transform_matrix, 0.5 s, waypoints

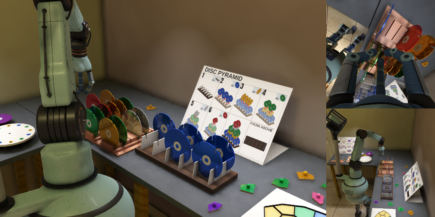R 401 -199 183, 4 1 -100, 24 -97 0, 19, tips 0 -18 147, 15 9 146, -15 9 147. Base. Camera -989 232 687, 79 -47 -38, -51 -86 1
matrix: 0.970 0.242 0.040 0.401 0.241 -0.970 0.009 -0.199 0.041 0.001 -0.999 0.183; gripper: 0.019; thumb: 0.000 -0.018 0.147; index: 0.015 0.009 0.146; middle: -0.015 0.009 0.147
base: 0.000 0.000 0.000

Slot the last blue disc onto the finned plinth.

matrix: 0.969 0.241 0.055 0.447 0.241 -0.971 0.010 -0.167 0.056 0.004 -0.998 0.158; gripper: 0.018; thumb: 0.000 -0.018 0.146; index: 0.014 0.009 0.146; middle: -0.014 0.009 0.147
